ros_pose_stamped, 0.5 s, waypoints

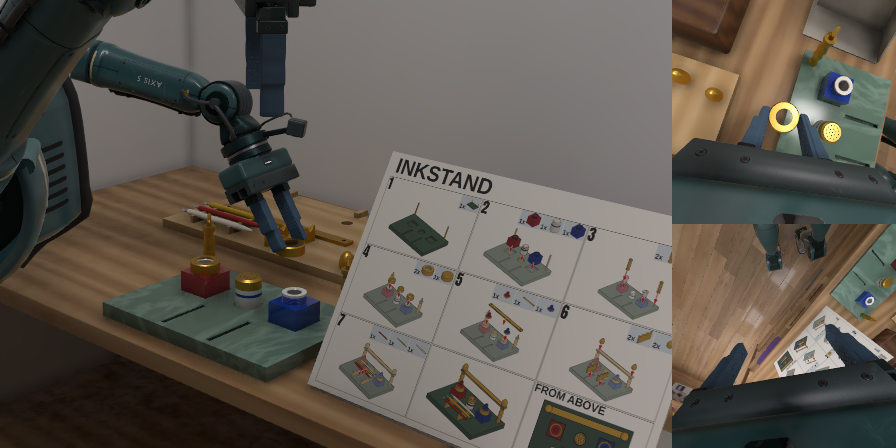R 332 -117 401, 0 0 -100, 0 100 0, 110. L 420 336 95, 38 -36 -85, -69 -73 0, 40. Base. Camera 213 -1132 613, 17 93 -32, 98 -17 3
right_pose: {position: {x: 0.3321, y: -0.1173, z: 0.4012}, orientation: {x: 0.000, y: -1.000, z: 0.000, w: 0.000}}
right_gripper: {position: 0.1100}
left_pose: {position: {x: 0.4199, y: 0.3355, z: 0.0947}, orientation: {x: 0.894, y: -0.357, z: 0.253, w: 0.101}}
left_gripper: {position: 0.0397}
base: {forward: 0.0000, left: 0.0000, turn_left: 0.000}

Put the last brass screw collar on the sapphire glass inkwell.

left_pose: {position: {x: 0.4105, y: 0.2234, z: 0.0929}, orientation: {x: 0.820, y: -0.502, z: 0.231, w: 0.145}}
left_gripper: {position: 0.0298}
base: {forward: 0.0001, left: -0.0003, turn_left: 0.000}
